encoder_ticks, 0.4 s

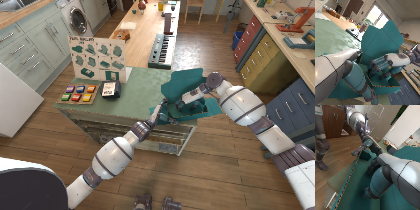R joints 49 35 -45 90 85 -79 -69, 606 -110 825, -1 5 -100, -22 97 5, 55, tips 21 20 153, 30 95 155, 6 96 155. L joints 8 23 -30 110 14 -18 81, 558 -34 835, 28 -90 -32, -95 -30 0, 119, tips 21 15 151, 37 -179 118, 6 -168 144. Torso joints 537. Base. Head 8 55. Camera 137 11 1504, 57 8 -82, 14 -99 0
2603,2448,1534,3077,3010,1151,1263,55,21,20,153,30,95,155,6,96,155,2139,2309,1703,3298,2206,1847,2973,119,21,15,151,37,-179,118,6,-168,144,537,0,0,2048,2140,2674

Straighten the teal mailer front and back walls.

2595,2443,1539,3060,3025,1157,1236,56,19,19,153,30,95,155,6,95,154,2144,2310,1700,3297,2208,1844,2972,118,22,14,152,40,-183,112,6,-155,152,536,0,0,2048,2139,2673
